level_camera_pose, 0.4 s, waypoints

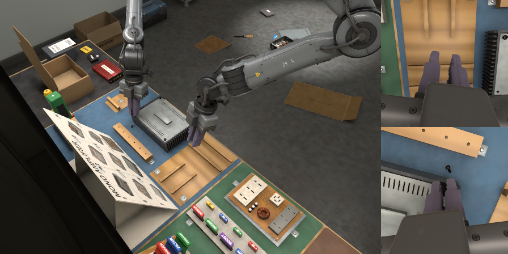R -269 797 799, -16 95 -26, -92 -5 39, 8. L -36 735 594, -29 94 -17, -51 0 86, 17. Base. Camera 868, -5 75 66, 100 7 0
R433699450484595474408495539008 L491684399471594483449500586017 B500500500

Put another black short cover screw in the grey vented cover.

R433701450484595474408495539006
